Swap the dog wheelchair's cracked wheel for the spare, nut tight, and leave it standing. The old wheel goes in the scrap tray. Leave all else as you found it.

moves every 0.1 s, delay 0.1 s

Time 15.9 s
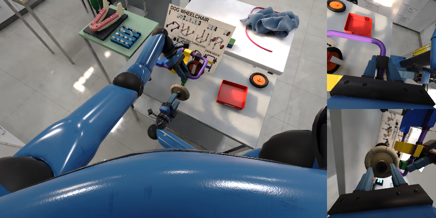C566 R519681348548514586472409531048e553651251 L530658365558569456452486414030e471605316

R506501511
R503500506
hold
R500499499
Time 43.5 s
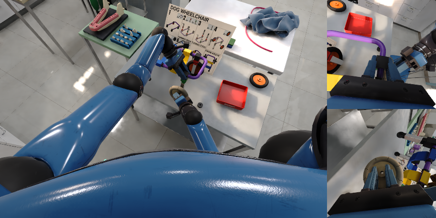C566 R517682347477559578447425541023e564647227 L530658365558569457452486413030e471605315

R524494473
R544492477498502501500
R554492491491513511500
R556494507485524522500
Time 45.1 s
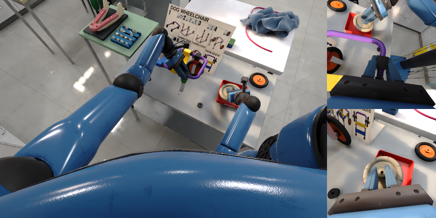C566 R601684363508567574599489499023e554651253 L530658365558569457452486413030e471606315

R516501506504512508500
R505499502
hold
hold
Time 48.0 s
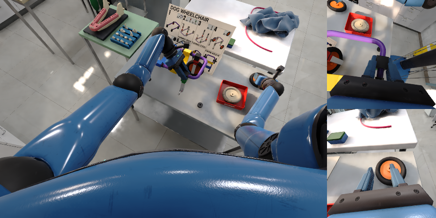C566 R653687391527558577594500467046e586636288 L530658365558569457452486413030e471606315

R513500506
R504499501500501500500
hold
hold
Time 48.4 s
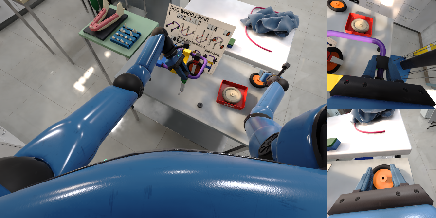C566 R658687394529557577594500465049e589633291 L530658365558569457452486413030e471605315

hold
hold
hold
R499510499
R498519499
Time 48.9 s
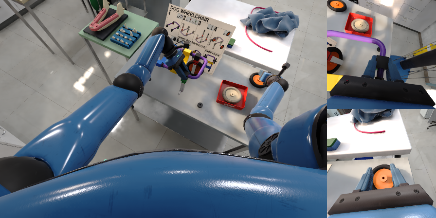C566 R658688394529557577594500465049e589633291 L530658365558569457452486413030e471606315

R499520500
R500516500
R499513499
R499510499
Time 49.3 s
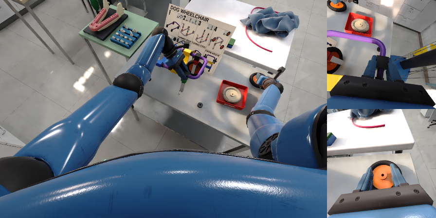C566 R657695394529557577594500465049e591630293 L530658365558569457452486413030e471605315

R500506499
hold
hold
R500498499500500500460
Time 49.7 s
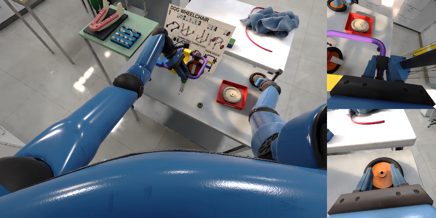C566 R657699393529557577594500465049e593628295 L530658365558569457452486413030e471605315

R500499499500500500460
R500500500500500500460
R500499500500500500460
R500499500500500500472
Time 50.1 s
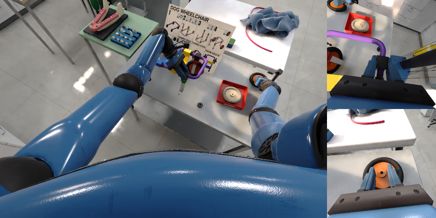C566 R657699393529557577594500465028e593628295 L530658365558569457452486413030e471605315

hold
hold
hold
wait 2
R499486499
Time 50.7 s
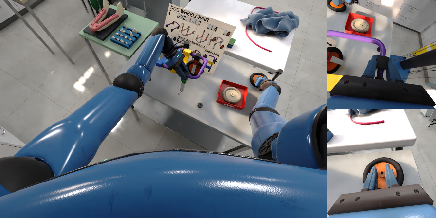C566 R657699394528558577594500465025e593628295 L530658365558569457452486413030e471605315

R496474498500499500500
R486471493497496498500
R473473487493491496500
R458477479489482491500
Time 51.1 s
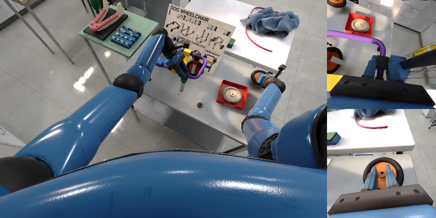C566 R651687390525561575596496471024e585637287 L530658365558569457452486413030e471606315

R447481474486474487500
R442483471485469485500
R441483471485467485500
R440483471487465486500
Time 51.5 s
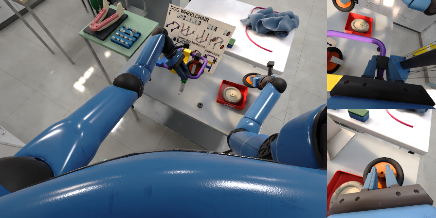C566 R631680380512572569596475510024e575644278 L530658365558569457452486413030e471605315

R441483470488464488500
R440482470490463489500
R440482470491462490500
R440483470493462492500
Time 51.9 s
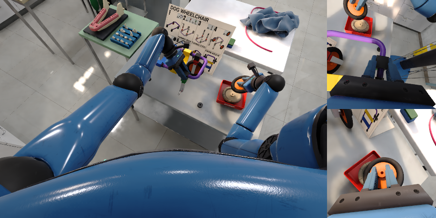C566 R602672365490583555566464566024e565648269 L530658365558569457452486413030e471605315

R440483470496461493500
R439486470500462493500
R439490471504463492500
R438497472510465492500
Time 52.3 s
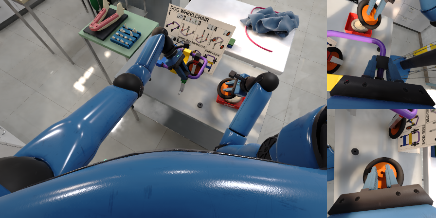C566 R580666353475586544524461589024e561649264 L530658365558569457452486413030e471605315

R439503474515468491500
R440510477521472489500
R443516480525475488500
R447519483526478487500
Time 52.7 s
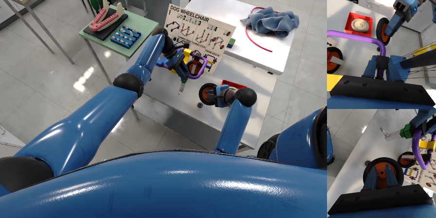C566 R554669342468579552477440577025e551651244 L530658365558569457452486413030e471605315

R452519486526482486500
R454519490524486487500
R455517494520490489500
R457514503513494493500
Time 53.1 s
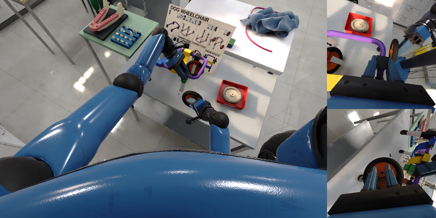C566 R531678337468562571446426540024e555644216 L530658365558569457452486413030e471605315

R459512511507498498500
R465508514503499501500
R474505513
R486502508
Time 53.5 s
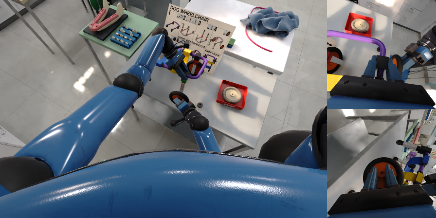C566 R516682343467558575444424534024e563646223 L530658365558569457453486413030e471606315

R495500502
hold
hold
hold
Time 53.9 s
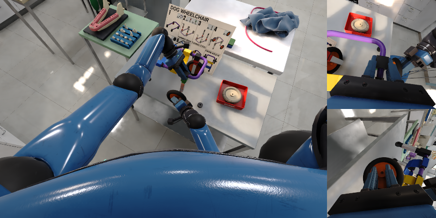C566 R515682343467558574444424534024e563646225 L530658365558569457452486413030e471605315

hold
R500500500
R500501500
hold
R500499499
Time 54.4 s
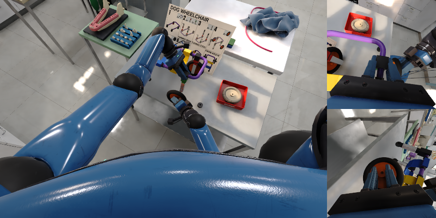C566 R515682343467558574444424534024e563646225 L530658365558569457452486413030e471605315

hold
hold
R502499502
R503499504500501500500
R502499504
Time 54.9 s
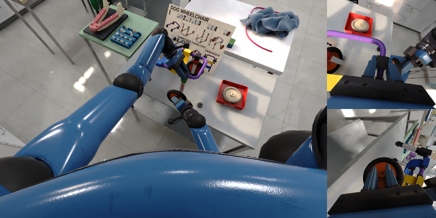C566 R516682344467558575444424534024e562646225 L530658365558569457452486413030e471605315

R502499503
R502500502
R501500502
R501500503
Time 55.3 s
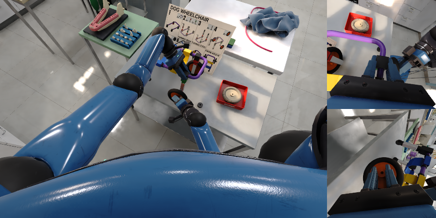C566 R517682346468558575445424535024e561647226 L530658365558569457452486413030e471605315

R502500502
hold
R500499500
hold
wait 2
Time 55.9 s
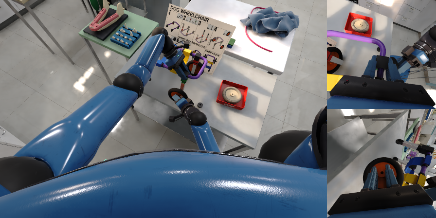C566 R517682347468558575445424535024e561647226 L530658365558569457452486413030e471605315

R501500500
R502501501
R502501502
R502500502
R502500502
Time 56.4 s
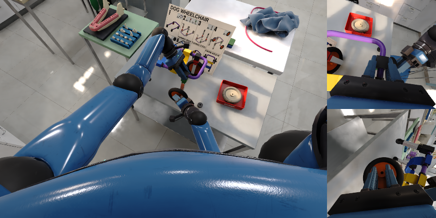C566 R518683347467558575445424535024e560647227 L530658365558569457453486413030e471606315

R502500502
R502500502
R502500503
R502500503499501500500
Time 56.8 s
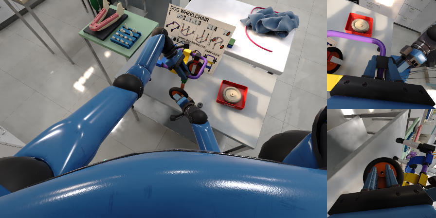C566 R518683348467558575445424535024e559647227 L530658365558569457453486413030e471606315

R502500504499502501500
R502499504498502501500
R501499504498502501500
R501499504498502501500
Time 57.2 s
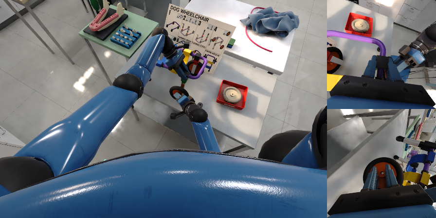C566 R519683350468559574446424537024e559648229 L530658365558569457453486413030e471606315

R502499504498502501500
R502499504
R502500503500500500522
hold
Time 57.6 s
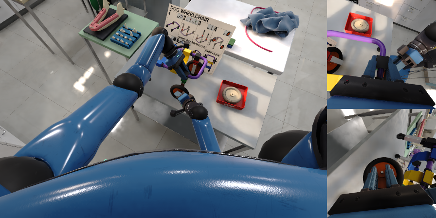C566 R520683353469561573448425541024e558649232 L530658365558569457452486413030e471605315

R500499500
hold
hold
hold
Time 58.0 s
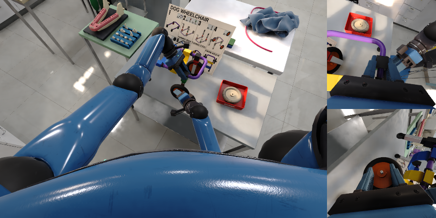C566 R520683353469561573448425540046e558649232 L530658365558569457452486413030e471606315

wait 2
R497499487498500499500
R495499476496499496500
R504503478496489485500
R516507486497478473500
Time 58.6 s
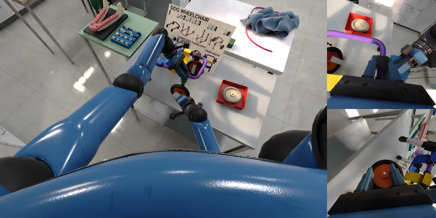C566 R519683347471565570442430542046e559648229 L530658365558569457452486413030e471606315

R521509492497472469500
R522509494496469469500
R523508495495467471500
R524508497494466472500
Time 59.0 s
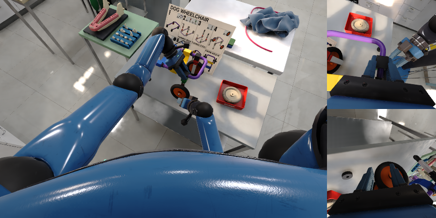C566 R530687343477582553404471504046e556649233 L530658365558569457452486413030e471606315

R523508499494466474500
R523507500493465476503
R523507502492463478500
R523506503491462480500
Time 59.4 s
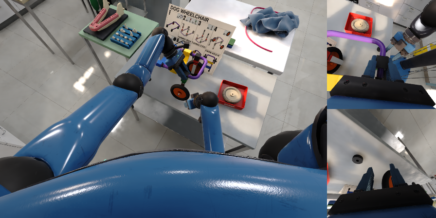C566 R539690343485592536409501460046e554650241 L530658365558569457452486413030e471606315

R523506504490461483500
R523505504489460485500
R522504504489461487500
R521504503489463489500
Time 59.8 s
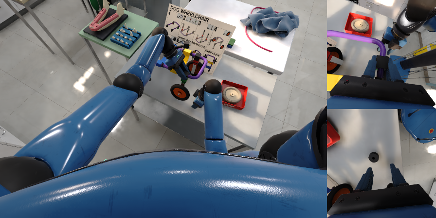C566 R549693344493599514449509414049e553651255 L530658365558569457452486413030e471606315

R516503502491470492500
R511502502493478495500
R506501501496489498500
hold
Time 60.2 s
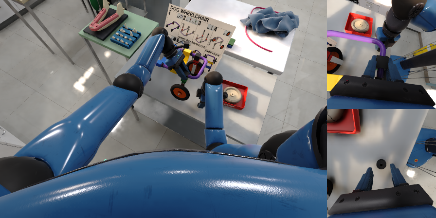C566 R555694346500600500488500401049e553649267 L530658365558569457452486413030e471606315

R500499499
hold
hold
hold
R499511500
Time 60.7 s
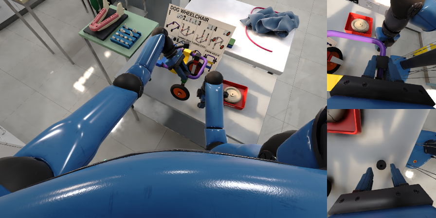C566 R556694345500600500488500401049e553649267 L530658365558569457452486413030e471606315

R500522500
R500523499
R500517499
R500509499
